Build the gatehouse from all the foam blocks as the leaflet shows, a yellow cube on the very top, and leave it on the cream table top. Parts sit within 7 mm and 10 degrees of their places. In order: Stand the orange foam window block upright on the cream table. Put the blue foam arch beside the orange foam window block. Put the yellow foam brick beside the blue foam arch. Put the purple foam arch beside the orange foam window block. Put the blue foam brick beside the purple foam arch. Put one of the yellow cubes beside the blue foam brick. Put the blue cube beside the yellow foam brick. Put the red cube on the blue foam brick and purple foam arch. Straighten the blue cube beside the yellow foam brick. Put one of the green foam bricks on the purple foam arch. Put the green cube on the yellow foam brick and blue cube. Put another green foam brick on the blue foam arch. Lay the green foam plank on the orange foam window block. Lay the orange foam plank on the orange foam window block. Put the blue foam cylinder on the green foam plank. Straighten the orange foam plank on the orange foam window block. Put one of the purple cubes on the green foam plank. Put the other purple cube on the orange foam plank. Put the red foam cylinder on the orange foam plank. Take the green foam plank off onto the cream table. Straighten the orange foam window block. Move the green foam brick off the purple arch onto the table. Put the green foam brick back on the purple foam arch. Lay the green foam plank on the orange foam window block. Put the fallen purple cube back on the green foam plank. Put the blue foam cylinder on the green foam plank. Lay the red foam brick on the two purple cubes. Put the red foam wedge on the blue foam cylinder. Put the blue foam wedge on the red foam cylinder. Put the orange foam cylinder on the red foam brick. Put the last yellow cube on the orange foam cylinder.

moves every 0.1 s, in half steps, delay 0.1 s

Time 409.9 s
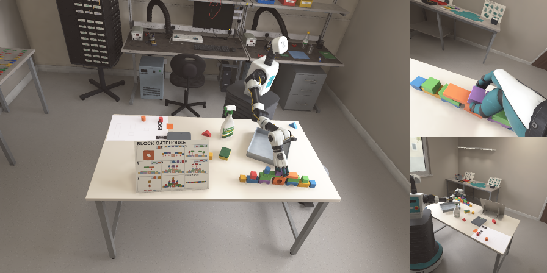C539 R647787529536593498497499400031t515522625i523567626m506568625r490543556l478542551e621759634

Rt501510498i500494498m500497499
Rt500503500i500498500m500499500
Rt500499500i500501500m500501500
Rt500497500i499503500m500503500
Rt500495500i499505500m500505500
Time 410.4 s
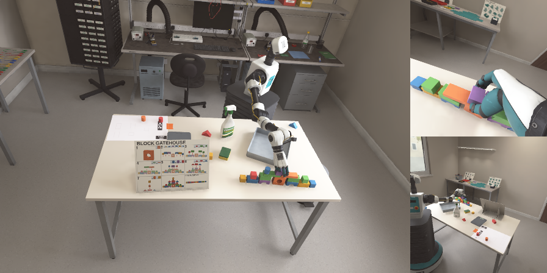C539 R647787529536593498497499400034t515520625i523569626m506570625r490543556l478542551e621759634

Rt500490499i500514499m500511500r500498505l500499504
Rt500494499i501511499m500509500l500499503
Rt500498500i501506500r500498510l501498506
Rm500501500l501499503
Ri500499500
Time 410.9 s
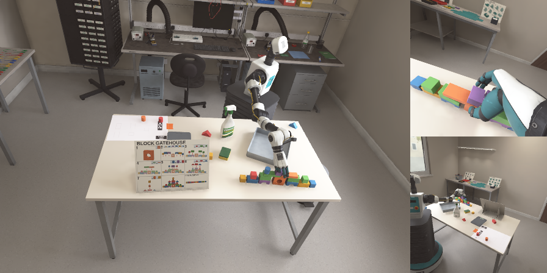C539 R647787529536593499497500400052t515513624i524580626m506580625r490540565l479539556e621759634

R499492506r500500501l500500502
R499480506
R498464504
R498442504l500500502
R496424508500502503500
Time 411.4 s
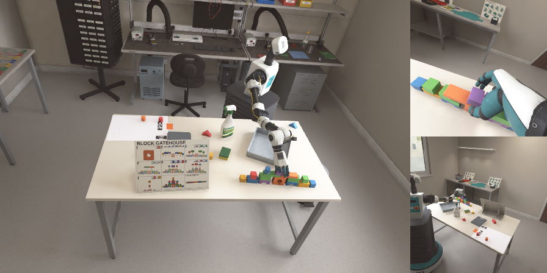C539 R647782529536593499497500400051t515514625i524580625m506580625r490540566l478539558e621757633

R494404515498506507500l501500501
R489390519496508511500
R486384524496510511500
R484384525496510511500
R484382525497510510500
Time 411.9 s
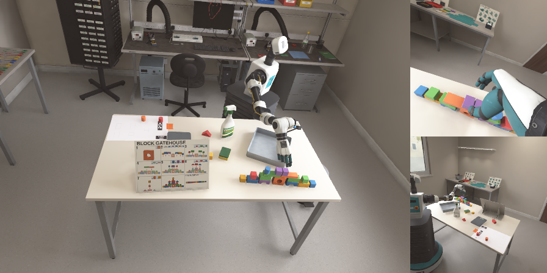C539 R645761532530595494491497400051t515514625i524580625m506580625r490540566l479539559e623750631

R484382525496510511500
R484382525496510511500
R484384525496510511500
R484384525496510511500
R484388525496510511500
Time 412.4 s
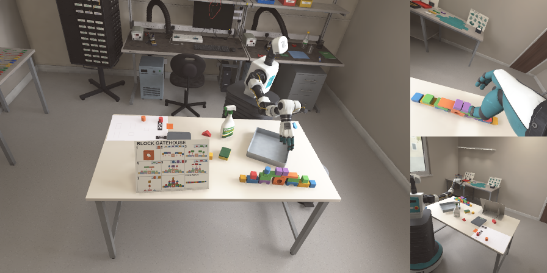C539 R640731537520597489482492402051t515514625i524580625m506580625r490540566l479539559e631735630

R486402524496508508500
R488420520498506507500
R494452512
hold
R500496503
